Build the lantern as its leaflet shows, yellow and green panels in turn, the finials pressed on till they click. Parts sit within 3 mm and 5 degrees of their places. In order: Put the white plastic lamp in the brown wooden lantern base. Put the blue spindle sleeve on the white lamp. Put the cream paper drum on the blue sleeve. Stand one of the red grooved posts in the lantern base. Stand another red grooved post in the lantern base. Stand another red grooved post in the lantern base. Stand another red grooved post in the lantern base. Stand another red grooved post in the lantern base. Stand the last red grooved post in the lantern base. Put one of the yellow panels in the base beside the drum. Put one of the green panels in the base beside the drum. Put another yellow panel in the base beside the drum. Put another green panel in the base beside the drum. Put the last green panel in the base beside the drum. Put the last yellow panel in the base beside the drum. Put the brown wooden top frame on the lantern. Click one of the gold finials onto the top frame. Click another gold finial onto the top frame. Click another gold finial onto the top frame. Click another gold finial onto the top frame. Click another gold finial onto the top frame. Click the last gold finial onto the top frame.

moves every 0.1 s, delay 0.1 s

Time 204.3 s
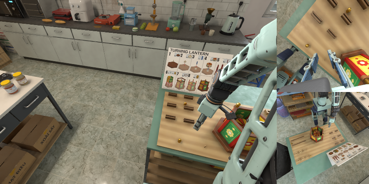C545 R570649337500600501569499572039e552509285

R459531484
R467524487
R476517491
R487509495
hold
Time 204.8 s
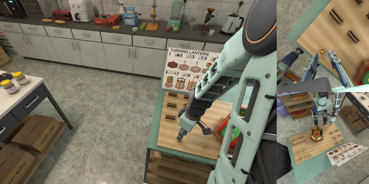C545 R554660331500600501569499572039e547512291

hold
hold
hold
hold
R500507500499500500500
R499515500
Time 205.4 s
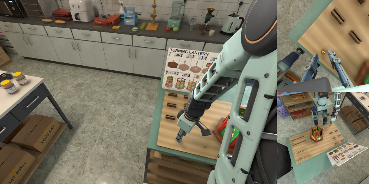C545 R554661331500600501569499572039e547513292

R499522501
R500525500
R501516499
R500505499
hold
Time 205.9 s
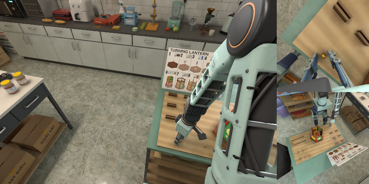C545 R554670331500600500569500573039e548518300

R500500500500500500470
hold
hold
hold
hold
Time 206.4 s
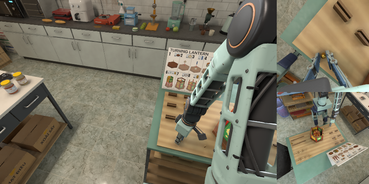C545 R554670331500600500569500573017e548518300

hold
hold
hold
R502483500e495489485
R507466499e495479470
R522457496e502477462
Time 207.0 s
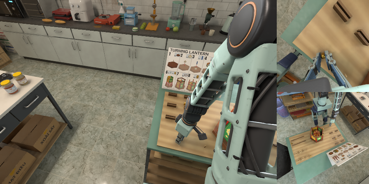C545 R555665331500600500569500572017e547513293

R539458494
R549459493
R552462491
R553462492
R553463492
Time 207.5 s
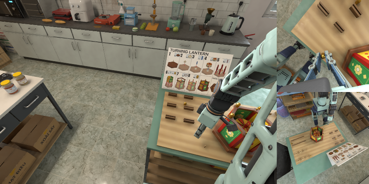C545 R577643327499600500569500572017e553505275

R554462492
R553464492
R555467492
R554474492
R542491493
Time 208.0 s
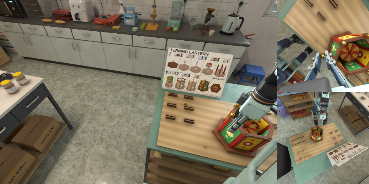C545 R607623323500600500569500572017e558505270

R527507496
R513509499
hold
hold
hold
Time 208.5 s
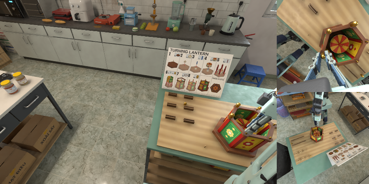C545 R617624322500600500569500572017e562506273

hold
R499501499
R499502499
R499503499
R500505500
R500506500
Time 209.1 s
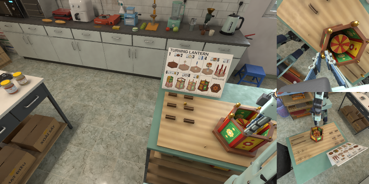C545 R616626321500600500569500572017e562507273

R500506500
R500505500
R500505500
R500504500
hold
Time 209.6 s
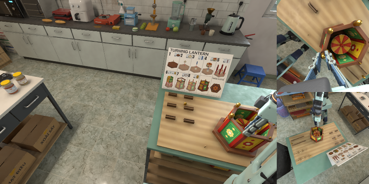C545 R616629321500600500569500572017e563507274

hold
hold
R500502500
R500504500
R500506500
R500507499
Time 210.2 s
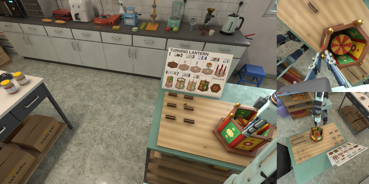C545 R617629322500600500569500572017e563507275

R500509499
R499512499
R499512499
hold
hold
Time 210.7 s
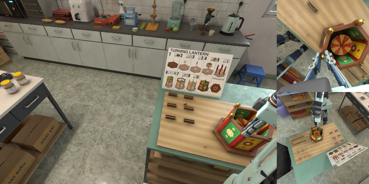C545 R617631322501600500569499572017e564508276

hold
R499504499
R499502499499500500519
R499501499
hold
hold
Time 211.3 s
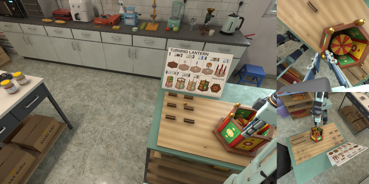C545 R616630321501600500569500572034e563508275

R501499501
R501486501
R499471503500501500500
R491466515500505500500
R483472530500510500503
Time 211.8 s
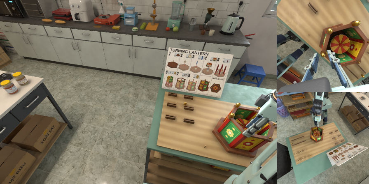C545 R616622323501600500570499571036e560506272

R477488544500515501503
R473502551500518501500
R472513553500518500500
R473519551500517500500
R475528547500516500500
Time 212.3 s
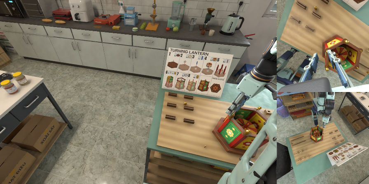C545 R602621347501600499588500548039e558511285

R476536545501515500500
R477539543501515500500
R478539542501515500500e493527539
R478540543501515500500
R478539543501515500500
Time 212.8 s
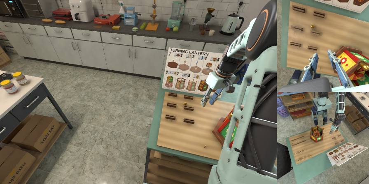C545 R589640371500600499598500521039e555525307

R478539543502514500500
R480536540502513499500
R484529532501511499500
R488522523501508500500
R494511512502504500500
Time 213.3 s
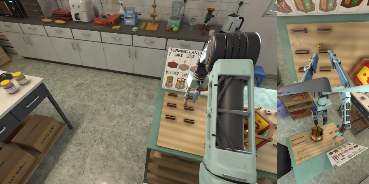C545 R578659391501600499600499497039e551543323

R499503504
R501499500501500500500
hold
R501501501
R500507503
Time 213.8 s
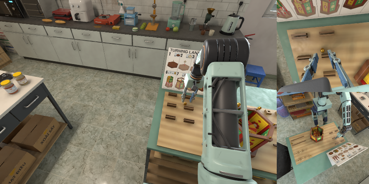C545 R577660394501600500600499494039e551544323

R500514505
R500522504
R500524501501501501500
R500517499
hold
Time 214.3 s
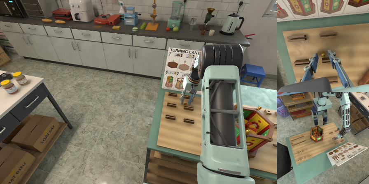C545 R577670395500600500600500493039e552550326

hold
R500500501500499500470
R500500501
R500500500
hold
